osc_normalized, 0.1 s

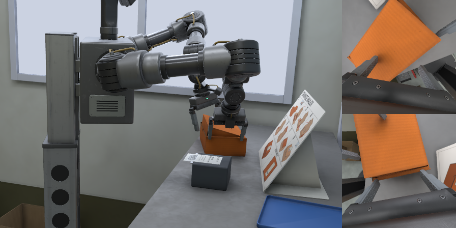R 488 -66 81, 6 43 -90, 99 -14 0, 110. L 451 61 99, 25 -3 -97, -88 -42 -22, 110. Base. Camera 33 -1552 500, 16 96 -22, 99 -15 4

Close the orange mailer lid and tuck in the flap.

[0.000, 0.000, 0.000, 0.000, 0.000, 0.000, -1.00, -0.007, -0.005, -0.039, 0.002, 0.059, 0.000, -1.00, 0.000, 0.000, 0.000]
